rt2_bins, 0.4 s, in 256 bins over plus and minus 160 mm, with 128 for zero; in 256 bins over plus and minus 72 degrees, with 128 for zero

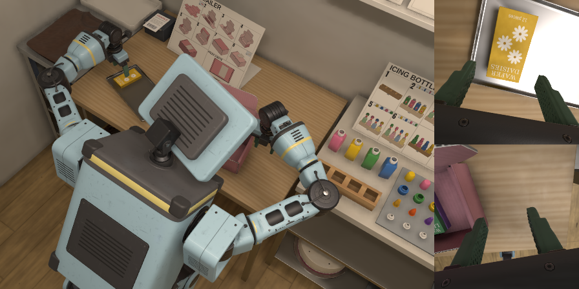R 529 -161 151, 8 1 -100, 13 -99 0, 50. L 558 561 86, 11 -3 -99, -24 -97 0, 75. Base. Camera -382 -461 1445, 51 28 -81, 56 -82 7

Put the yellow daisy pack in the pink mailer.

0 128 128 128 128 128 128 138 128 128 127 128 128 128 90 128 128 128
